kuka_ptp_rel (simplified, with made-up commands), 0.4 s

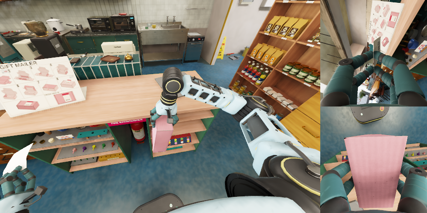R joints 66 47 -58 121 83 -103 -8, 407 -140 983, 4 11 -99, 24 96 12, 63, tips 18 -38 131, 19 42 131, -19 41 131, -19 -37 131. L joints -17 94 -50 127 -68 -90 153, 395 423 952, 95 27 17, 22 -15 -96, 0, tips 19 5 131, 19 -6 130, -19 -5 130, -19 7 130. Torso joints 684. Base. Head -20 45. Camera 129 -26 1386, 66 -24 -71, -34 -94 0

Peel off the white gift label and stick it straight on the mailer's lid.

R: PTP_REL {A1 3.83, A2 -1.03, A3 5.08, A4 -2.70, A5 1.45, A6 0.55, A7 12.54}
R: GRIP(48.8)
